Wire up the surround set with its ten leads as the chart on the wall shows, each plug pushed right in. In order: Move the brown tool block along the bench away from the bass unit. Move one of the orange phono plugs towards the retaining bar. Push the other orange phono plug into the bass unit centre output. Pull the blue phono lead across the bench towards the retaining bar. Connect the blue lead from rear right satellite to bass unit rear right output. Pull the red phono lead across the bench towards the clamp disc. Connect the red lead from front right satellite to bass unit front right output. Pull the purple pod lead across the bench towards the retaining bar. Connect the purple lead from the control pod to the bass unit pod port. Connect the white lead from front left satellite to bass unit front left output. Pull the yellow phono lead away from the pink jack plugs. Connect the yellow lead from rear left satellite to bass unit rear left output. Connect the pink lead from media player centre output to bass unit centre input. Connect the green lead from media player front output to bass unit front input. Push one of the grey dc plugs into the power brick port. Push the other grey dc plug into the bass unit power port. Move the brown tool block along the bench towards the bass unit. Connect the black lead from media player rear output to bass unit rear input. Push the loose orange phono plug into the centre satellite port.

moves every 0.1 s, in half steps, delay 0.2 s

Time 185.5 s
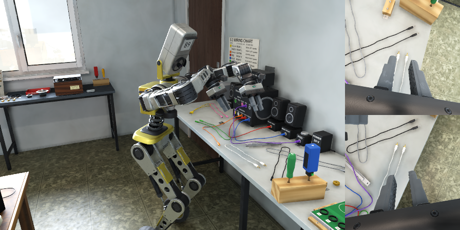C519 R567608570547582467442500418023e513571522 L604607563524582448409500458023e594574663

hold
hold
hold
R500506500 L500506500
R499534497e493498495 L499542497
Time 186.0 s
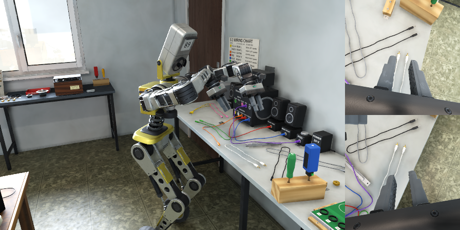C519 R568608570547582467442500418023e513571523 L605607564524582448409500458023e594574663

R499564494e493506493 L501580496
R500578493e500524490 L500596493
R500580493 L500598493
R500580493500498500500 L499598494
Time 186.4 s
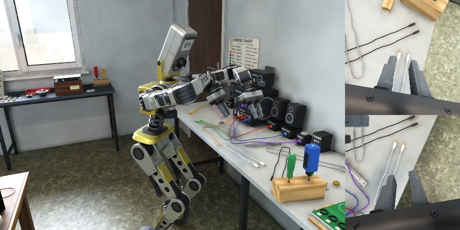C519 R568617569547582467442500418023e513572522 L605619563524582448409500458023e595578663

R499580494 L499598494
R499576494 L499596494500498500500
R499572494 L501594496
R499564494 L501582496
